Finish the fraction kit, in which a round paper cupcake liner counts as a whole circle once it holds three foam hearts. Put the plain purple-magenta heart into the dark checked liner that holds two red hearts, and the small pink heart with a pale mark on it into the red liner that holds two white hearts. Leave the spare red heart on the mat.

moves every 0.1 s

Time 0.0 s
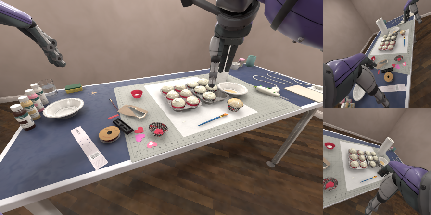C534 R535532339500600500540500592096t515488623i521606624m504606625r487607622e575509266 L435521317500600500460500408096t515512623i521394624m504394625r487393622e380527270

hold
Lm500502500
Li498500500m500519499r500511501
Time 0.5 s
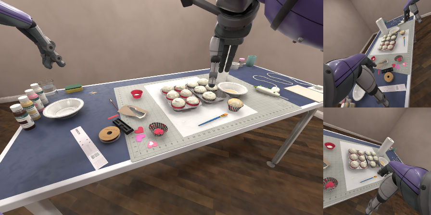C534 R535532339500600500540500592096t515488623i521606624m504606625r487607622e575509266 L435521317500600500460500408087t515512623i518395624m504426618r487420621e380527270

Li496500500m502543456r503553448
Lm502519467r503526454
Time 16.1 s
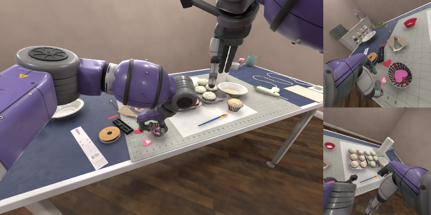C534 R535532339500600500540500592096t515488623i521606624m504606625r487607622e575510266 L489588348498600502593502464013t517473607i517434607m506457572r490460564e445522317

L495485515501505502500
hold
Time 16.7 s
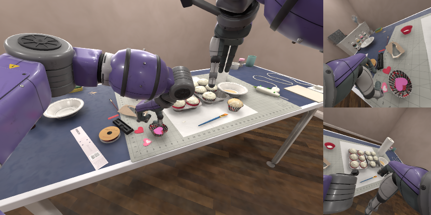C534 R535532339500600500540500592096t515488623i521606624m504606625r487607622e575510266 L488585352496600503591504459017t517476607i517430608m506456574r490460566e444519316

L497502498500505500500
L495502496500510500500t499506500
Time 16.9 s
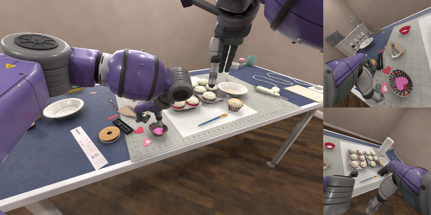C534 R535532339500600500540500592096t515488623i521606624m504606625r487607622e575510266 L487585351497600503589504455027t515482607i516424608m506456574r490460566e443519316

L494503495499514500500
L494504495499517500500
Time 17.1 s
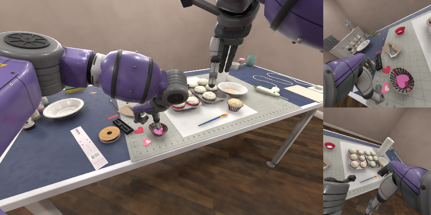C534 R535532339500600500540500592096t515488623i521606624m504606625r487607622e575510266 L485586350497600502583504445028t516483607i516423608m506456574r490460566e440519315

L494505495499518499500
L494506496499519499500
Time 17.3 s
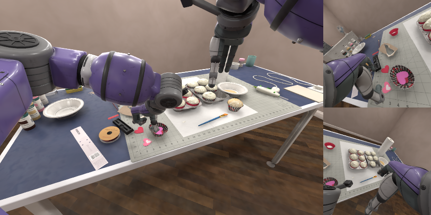C534 R535532339500600500540500592096t515488623i521606624m504606625r487607622e575510266 L484587349498600502575503434028t516483607i516423608m506456574r490460566e436518314

L494507496500519500500
L496508497500520500500
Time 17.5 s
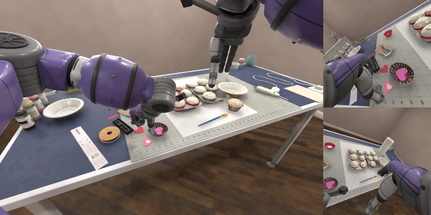C534 R535532339500600500540500592096t515488623i521606624m504606625r487607622e575510266 L483589348498600503565503424028t516483607i516423608m506456574r490460566e432518313

L497509498499519500500
L498510499499519499500
